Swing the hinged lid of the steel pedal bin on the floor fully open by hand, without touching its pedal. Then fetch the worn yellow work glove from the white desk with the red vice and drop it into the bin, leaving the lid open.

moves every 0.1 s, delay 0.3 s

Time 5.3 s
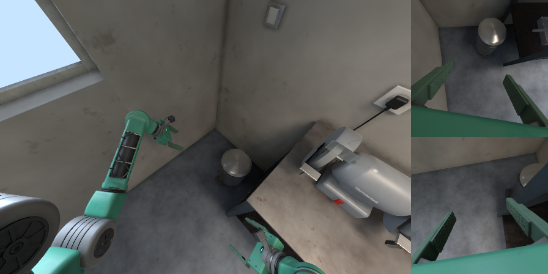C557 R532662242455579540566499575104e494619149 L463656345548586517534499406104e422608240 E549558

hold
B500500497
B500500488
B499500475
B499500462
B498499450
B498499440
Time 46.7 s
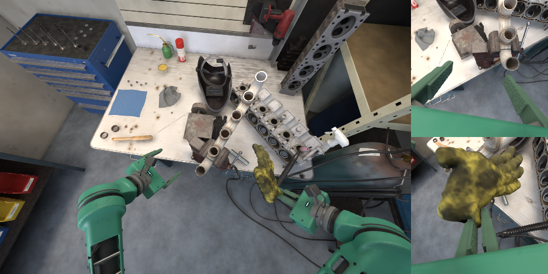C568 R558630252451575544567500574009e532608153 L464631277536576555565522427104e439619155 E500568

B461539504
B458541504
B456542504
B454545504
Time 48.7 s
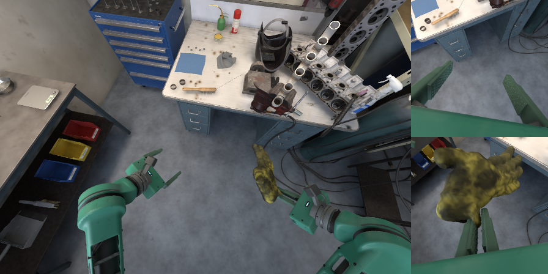C568 R558630252451575544567500574009e532608153 L464631277536576555565522427104e439619155 E500568

B447551505
B448550505
B449550505
B451549505
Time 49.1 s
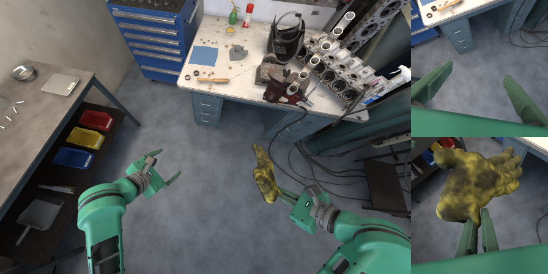C568 R558630252451575544567500574009e532607153 L464631277536576555565522427104e439619155 E500568

B452547505
B454545504
B456543504
B458541504
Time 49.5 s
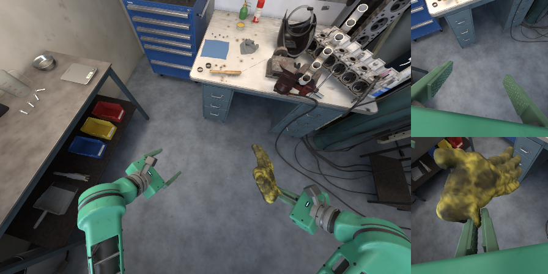C568 R558630252451575544567500574009e532607153 L464631277536576555565522427104e439619155 E500568

B460539504
B462537504
B465535504
B467533503
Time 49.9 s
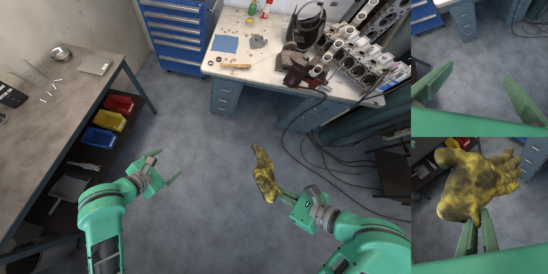C568 R558630252451575544567500574009e532608153 L464631277536576555565522427104e439619155 E500568

B469530503
B472527503
B475524503
B478522502
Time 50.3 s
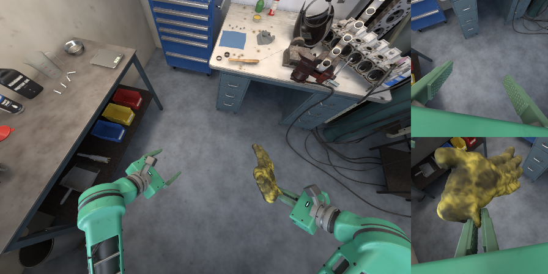C568 R558630252451575544567500574009e532607153 L464631277536576555565522427104e439619155 E500568

B481519501
B484516501
B487513501
B490510501
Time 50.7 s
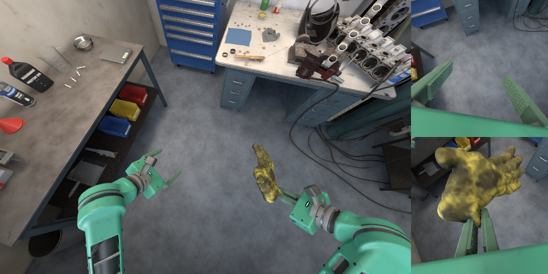C568 R558630252451575544567500574009e532608153 L464631277536576555565522427104e439619155 E500568

B492507501
B495504501
hold
hold
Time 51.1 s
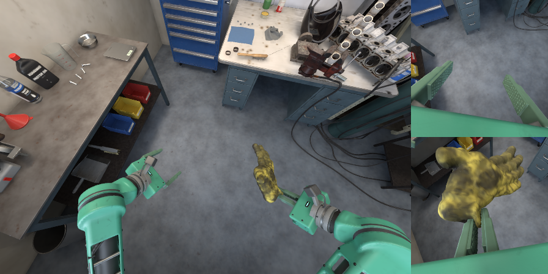C568 R558630252451575544567500574009e532607153 L464631277536576555565522427104e439619155 E500568

hold
hold
hold
hold
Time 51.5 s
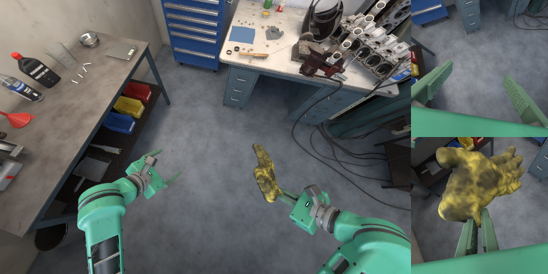C568 R558630252451575544567500574009e532608153 L464631277536576555565522427104e439619155 E500568

B500502502
B501506507
B502513514
B503519521
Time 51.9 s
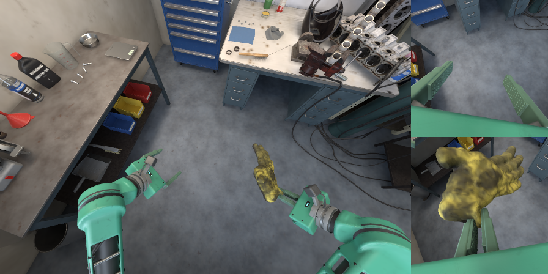C568 R558630252451575544567500574009e532608153 L464631277536576555565522427104e439619155 E500568

B504525528
B505531535
B505537541
B505542546
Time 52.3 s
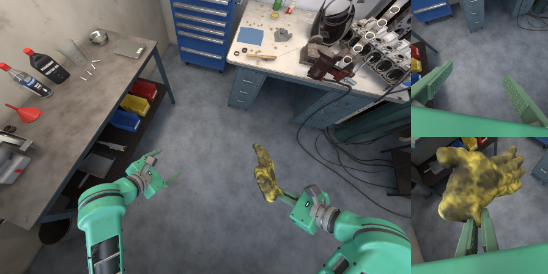C568 R558630252451575544567500574009e533608152 L464631277536576555565522427104e440619155 E500568

B506548552
B507552558
B507557563
B507561567
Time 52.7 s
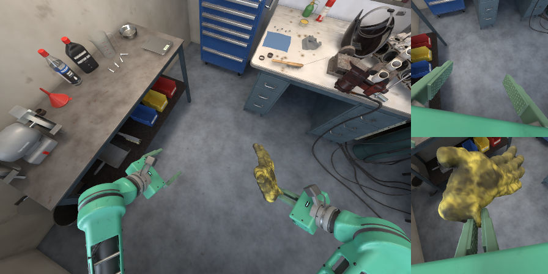C568 R558630252451575544567500574009e534608152 L464631277536576555565522427104e441619155 E500568

B507564570
B507566574
B507570578
B507572580
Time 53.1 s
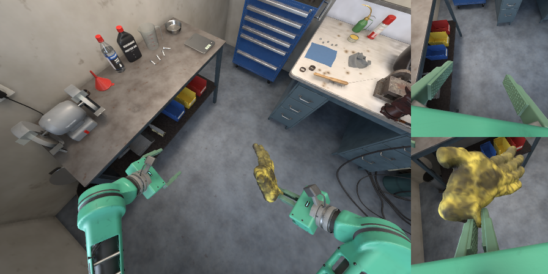C568 R558630252451575544567500574009e535608151 L464631277536576555565522427104e442619155 E500568

B507574581
B507575583
B508576584
B508576584
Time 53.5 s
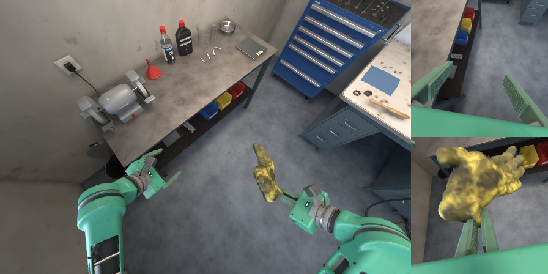C568 R558630252451576544567500574009e535608151 L464631277536576555565522427104e442619156 E500568

B507576583
B507574581
B507573580
B507571579
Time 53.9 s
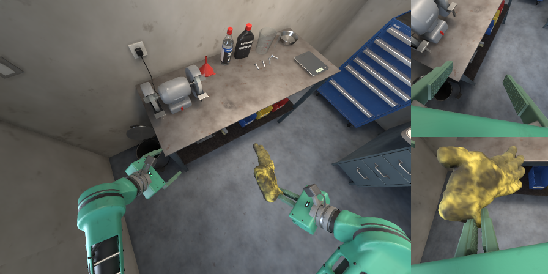C568 R558630252451575544567500574009e535608151 L464631277536576555565522427104e442619156 E500568

B507569576
B507566573
B507562569
B507557565
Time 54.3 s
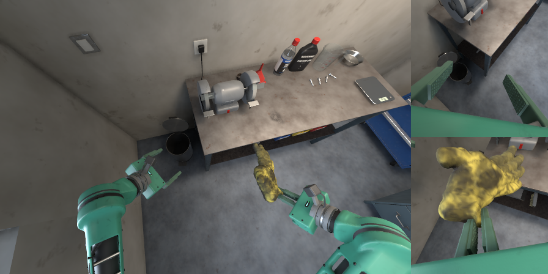C568 R558630252451576544567500574009e532608153 L464631277536576555565522427104e439619155 E500568

B507554560
B506549554
B503545549
B502539543
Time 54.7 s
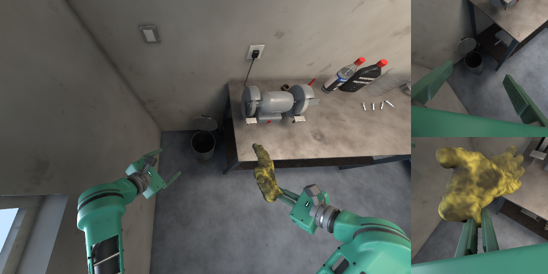C568 R558630252451576544567500574009e534608152 L464631277536576555565522427104e441619155 E500568

B502534538
B503528531
B503522524
B502516518
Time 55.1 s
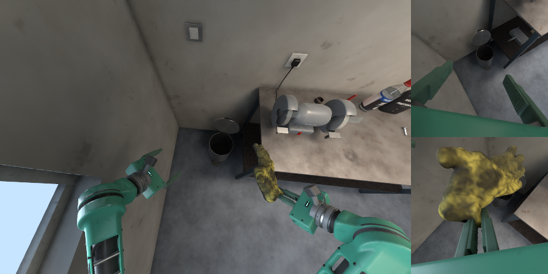C568 R558630252451576544567500574009e534607152 L464631277536576555565522427104e441619155 E500568

B501509511
hold
hold
hold
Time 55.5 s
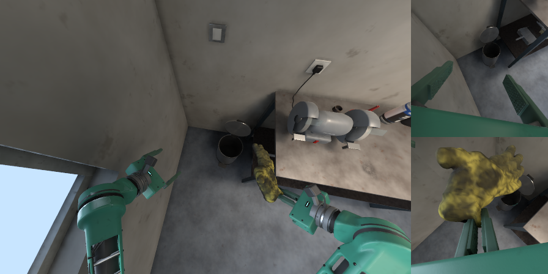C568 R558630252451575544567500574009e532608153 L464631277536576555565522427104e439619155 E500568

hold
hold
hold
R500501500 L500502500
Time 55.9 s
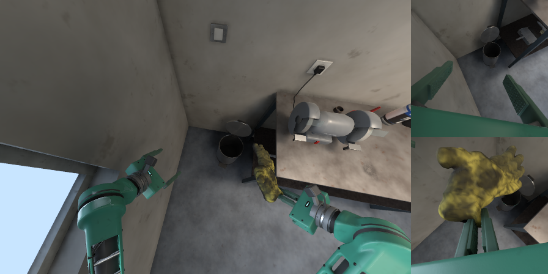C568 R558630252451575544567500574009e532608153 L464631277536576555565522427104e439619155 E500568

R500504500e500505500 L500505500e500505500
R500509500e500509500 L500509500e500509500
R500512500e500513500 L500512500e500514501
R500515500e500516500 L500514500e500516500
R500519500e500520500 L500519500e500519500
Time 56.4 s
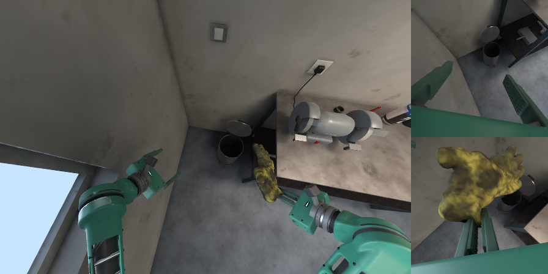C568 R558630252451575544567500574009e532607153 L464631277536576555565522427104e439619155 E500568

R500522500e500522500 L500522500e500521500
R500525500e500523499 L500526500e500523499
R500528500e499524499 L500528500e500523498
R500528500e499524499 L500527500e500524498
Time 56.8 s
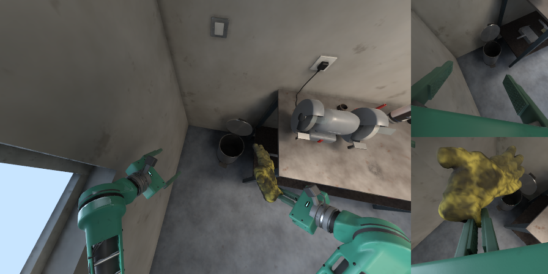C568 R558630252451575544567500574009e532607153 L464631277536576555565522427104e439618155 E500568

R500526500e500524500 L500525500e500524499
R500524500e500524500 L500524500e500524500
R500523500e500524500 L500524500e500524500
R500523500e500524500 L500524500e500524500
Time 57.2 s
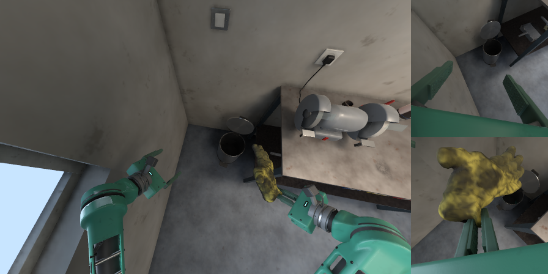C568 R558631252451575544567500574009e532607153 L464632277536576555565522427104e439618154 E500568

R500523500e500523500 L500523500e500524500
R500524500e500524500 L500524500e500524500
R500525500e500524500 L500525500e500525500
R500525500e500525500 L500525500e500524500
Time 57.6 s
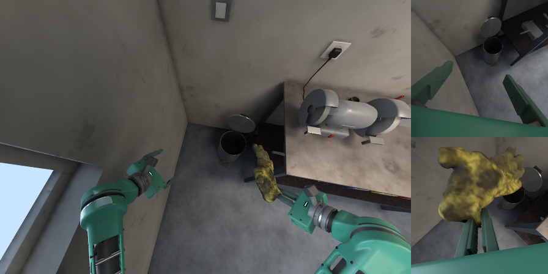C568 R558631252451575544567500574009e532607153 L464632277536576555565522427104e439618154 E500568

R500524500e500524500 L500524500e500524500
R500522500e500524500 L500522500e500524500
R500523500e500523500 L500523500e500524500
R500523500e500524500 L500523500e500524500
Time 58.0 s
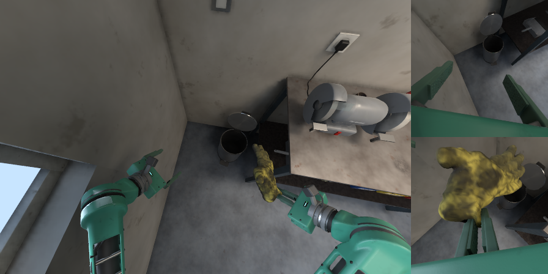C568 R558632252451575544567500574009e532606153 L464632277536576555565522427104e439618154 E500568

R500525500e500524500 L500525500e500524500
R500524500e500524500 L500524500e500524500
R500523500e500524500 L500523500e500524500
R500524500e500524500 L500524500e500524500
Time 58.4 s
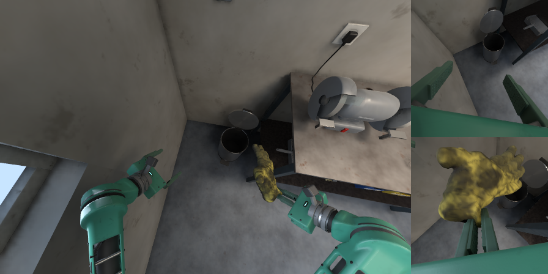C568 R558631252451575544567500574009e532606153 L464632277536576555565522427104e439618154 E500568

R500524500e500524500 L500524500e500524500
R500523500e500524500 L500523500e500524500
R500523500e500523500 L500523500e500524500
R500523500e500523500 L500523500e500524500
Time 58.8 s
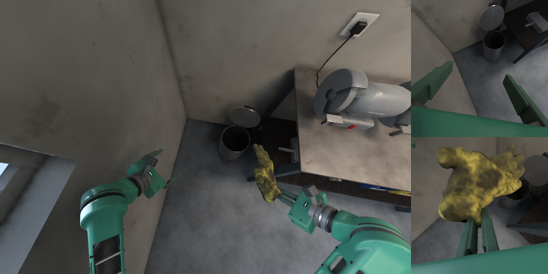C568 R558631252451575544567500574009e532607153 L464632277536576555565522427104e439618154 E500568

R500524500e500524500 L500524500e500524500
R500524500e500524500 L500524500e500524500
R500524500e500524500 L500525500e500524500
R500524500e500524500 L500524500e500524500
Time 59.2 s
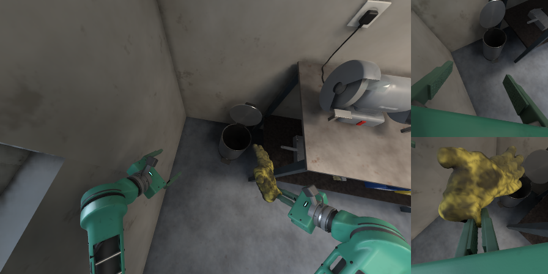C568 R558631252451575544567500574009e532606153 L464632277536576555565522427104e439618154 E500568

R500523500e500524500 L500523500e500524500
R500522500e500524500 L500522500e500523500
R500523500e500523500 L500523500e500523500
R500524500e500523500 L500524500e500523500
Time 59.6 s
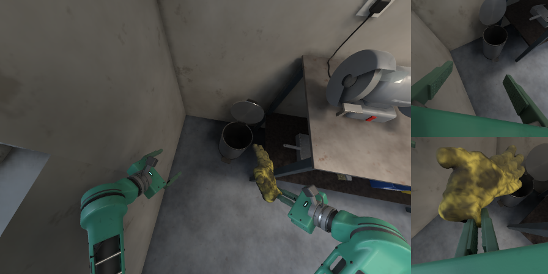C568 R558631252451575544567500574009e532606153 L464632277536576555565522427104e439618154 E500568

R500524500e500523500 L500524500e500523500
R500522500e500523500 L500522500e500523500
R500523500e500523500 L500523500e500523500
R500523500e500523500 L500523500e500523500
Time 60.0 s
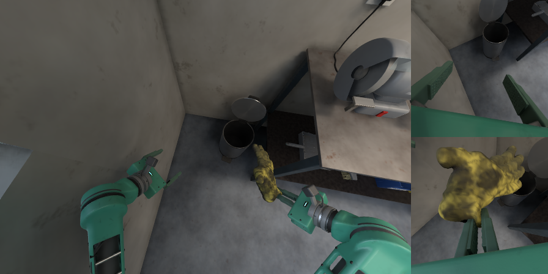C568 R558631252451575544567500574009e532607153 L464632277536576555565522427104e439618154 E500568

R500522500e500523500 L500523500e500523500
R500521500e501523501 L500521500e500523501
R500517500e501522501 L500517500e500523502
R500514500e501519501 L500513500e500520503
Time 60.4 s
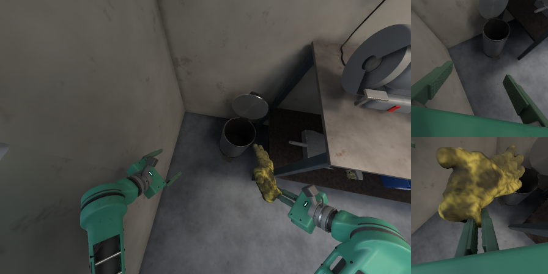C568 R558631252451575544567500574009e532607153 L464632277536576555565522427104e439618154 E500568

R500510501e501513501 L500510500e500514502
R500507500e500507500 L500507500e500508501
Le500503500
hold
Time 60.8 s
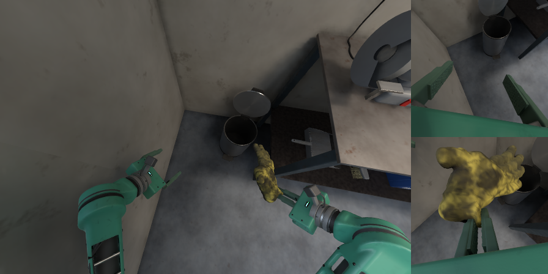C568 R558630252451575544567500574009e532607153 L464631277536576555565522427104e439619155 E500568

hold
hold
hold
hold
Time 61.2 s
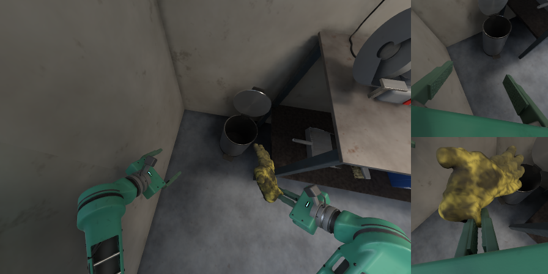C568 R558630252451575544567500574009e532608153 L464630277536576555565522427104e439619155 E500568

hold
hold
Re501505501
Re503511503 Le500498500
Re504517504 Le500496499
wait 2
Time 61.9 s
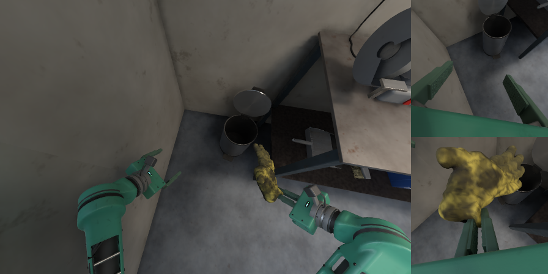C568 R558629252451575544567500574009e532608153 L464630277536576555565522427104e439619155 E500568

hold
hold
R497510513500500498500
R495519527499500496500
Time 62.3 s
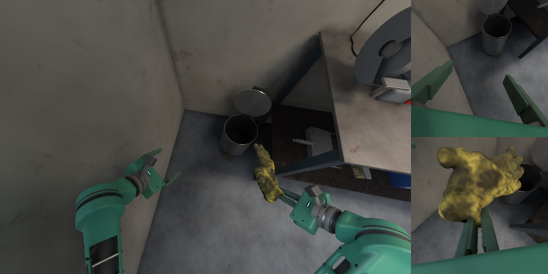C568 R558629252451575544567500574009e533611154 L464630277536576555565522427104e439618155 E500568

R492528540498501495500
R491531545498501494500 L501500501
R490533547499501493500
R490533548499501493500
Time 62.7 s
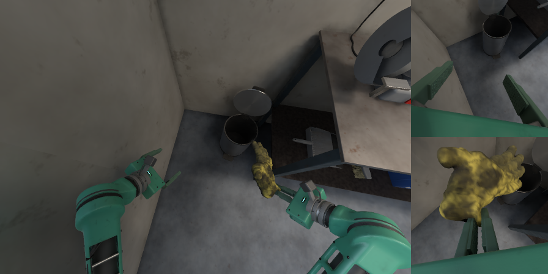C568 R557632256453577543567499574009e537614154 L464630277536576555565522427104e439618155 E500568

R492533548498502493500
R494534549497502493500
R497533550497502494500
R500533549496502495500
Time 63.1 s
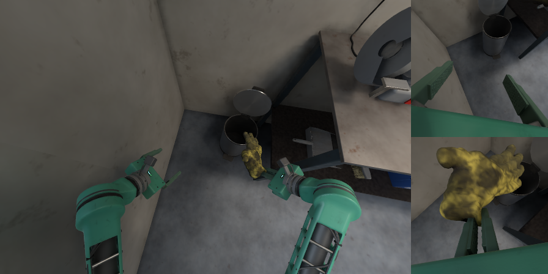C568 R553644274460582541567495574009e550620162 L464630277536576555565522427104e439618154 E500568

R503532548495503495500
R507532548493503495500
R511531548492504496500
R515529548491504497500
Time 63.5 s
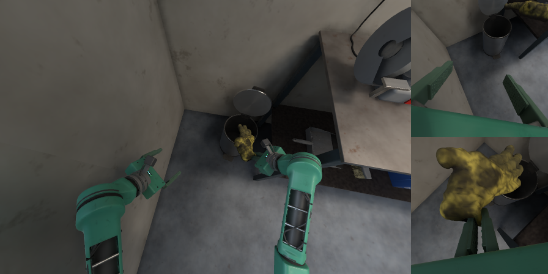C568 R552659294468587537568494573009e557625182 L464630277536576555565522428104e439618154 E500568

R518529547490505497500
R520529546489505497500
R521529546489505497500
R521530544490505498500
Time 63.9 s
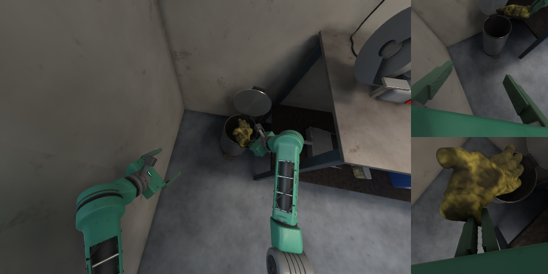C568 R555669310473592530571498570009e560625199 L464630277536576555565522428104e439618154 E500568

R517532537491504498500
R512535528493504498500
R506538517
R502540509
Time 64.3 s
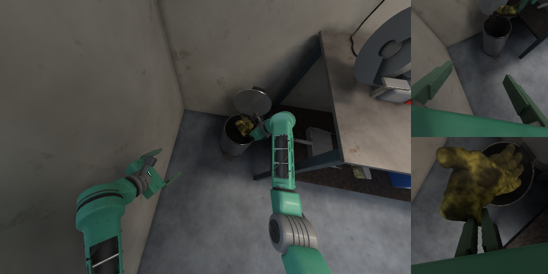C568 R562681328477596517575506566009e563618223 L464630277536576555565522428104e439618154 E500568

R499542504500501500500
R498540503
R498534503500500500500
R498526503
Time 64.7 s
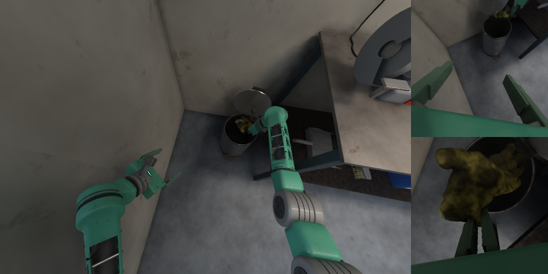C568 R565695336479597511577509563009e565610238 L464630277536576555565522428104e439618154 E500568

R498519501e502467526
R499512499e502473519
Re501485509
hold
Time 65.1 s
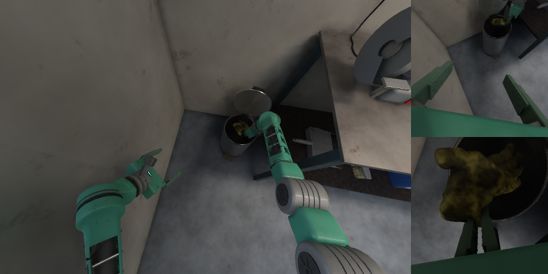C568 R564708337479597511577510563009e566603247 L464630277536576555565522427104e439618154 E500568

hold
R500500500
hold
hold
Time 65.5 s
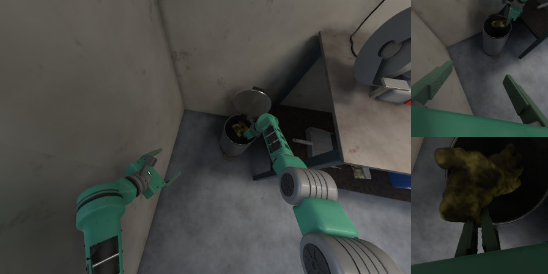C568 R564711337479597511577509563009e567596253 L464630277536576555565522427104e439618154 E500568

hold
hold
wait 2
R500500500500500500540
R500500500500500500540
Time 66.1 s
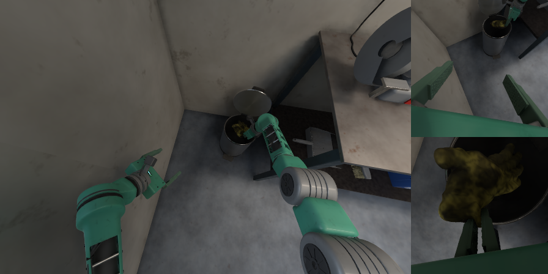C568 R564711337479597511577509563009e567596253 L464630277536576555565522427104e439618154 E500568

R500500500500500500540
R500500500500500500540
R500500500501500500540
R500500500501500500537
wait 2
R500500501
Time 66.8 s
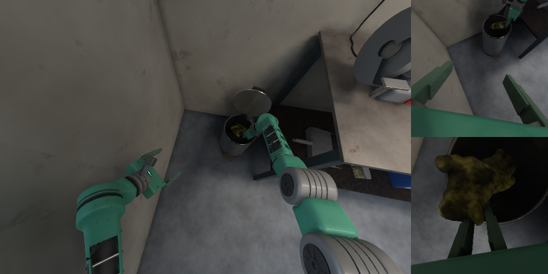C568 R564711337479597511577509563025e567596252 L464630277536576555565522427104e439618154 E500568

hold
R500500501500500500507
R499498500500501500500e498513490
R497493498502501500500
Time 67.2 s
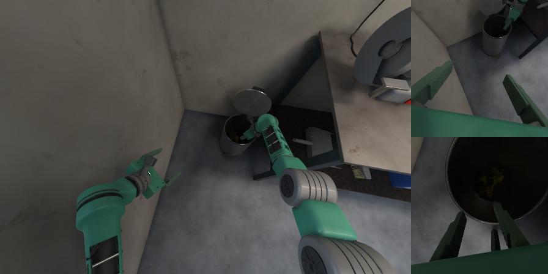C568 R564712337479597512577509563055e567597252 L464630277536576555565522427104e439618154 E500568

R496490494503501501500
R495488490503502501500
R496487492503502501509e497515472 Le500501500
R495482492505502502500
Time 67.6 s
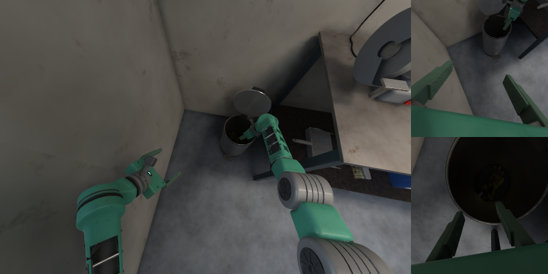C568 R563711337480597513578508562062e566601248 L464630277536576555565522427104e439618154 E500568

R493475489507503502500
R491469483509504503509
R487463478511505503500
R486458477512505504514
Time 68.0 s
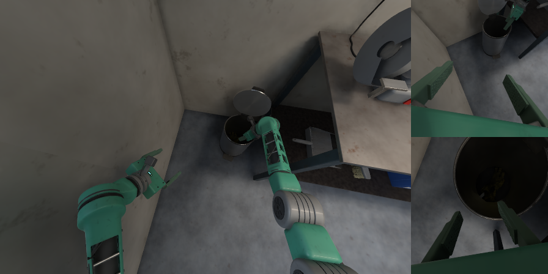C568 R561706334478596518579507561071e564610235 L464631277536576555565522427104e439619154 E500568

R486454478513505504500
R487453478513506504514
R487454478512506504500
R487456478512505504510
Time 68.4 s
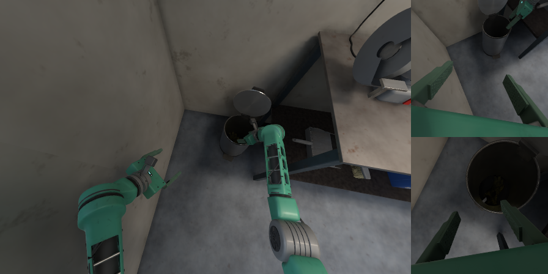C568 R557692327477592532583501556085e561618214 L464631277536576555565522427104e439618155 E500568

R489462481511504503500
R491469485509504503500
R494482492
R498492497 L500500501
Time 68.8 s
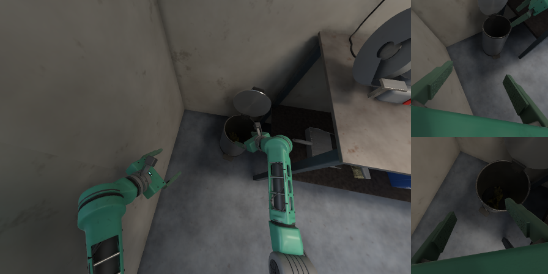C568 R552674318475584549587496550103e559620193 L464631277536576555565522427104e439619155 E500568

hold
hold
R500501500
hold
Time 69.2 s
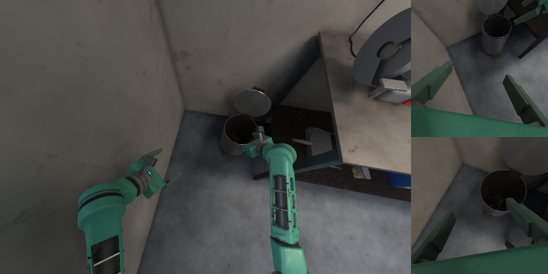C568 R550666314475579556589495546104e558619184 L464631277536576555565522427104e439618154 E500568

hold
R500501500
hold
hold
